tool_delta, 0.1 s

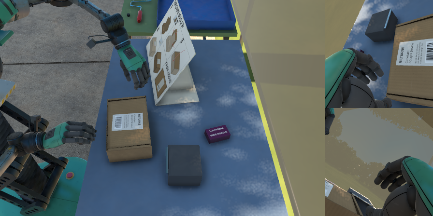R -241 739 513, 87 49 6, 49 -87 5, 41, tips 15 19 124, 21 75 125, 4 75 125, -12 75 121, -27 77 109. L -111 705 737, 3 100 -1, -64 3 77, 40, tips 15 -19 124, 21 -74 125, 4 -75 125, -12 -75 122, -28 -77 109. Base. Camera 876, 0 76 65, 100 0 0

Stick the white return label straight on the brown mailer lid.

R500500500500500500499t500501500i500499500m500500500r500499500l500500500 L484524486499500500501t500500500i500500500m500500500r500500500l500500500 B500500500
